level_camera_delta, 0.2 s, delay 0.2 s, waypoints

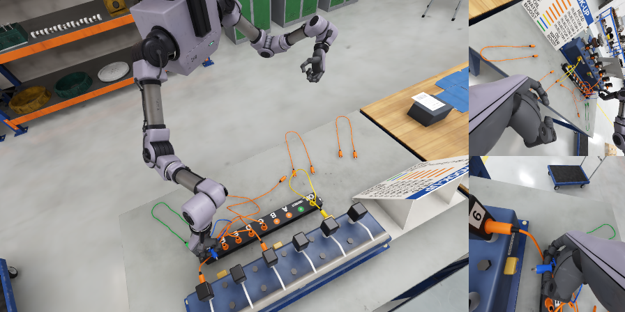R -169 768 195, 49 85 -19, -87 50 -2, 2, tips 13 33 108, 22 55 109, 5 45 63, -12 43 55, -28 40 51. L 230 621 891, -87 18 -47, -44 -70 56, 12, tips 15 -28 109, 23 -65 110, 5 -44 74, -11 -40 66, -27 -38 59. Base. Camera 893, -11 79 60, 99 13 0

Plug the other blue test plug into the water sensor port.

R502529495500501500499t504511495i499490494m500499500r500500500l500500500 L500500501500500499501i500501500m500499499r500500500l500500500 B500500500
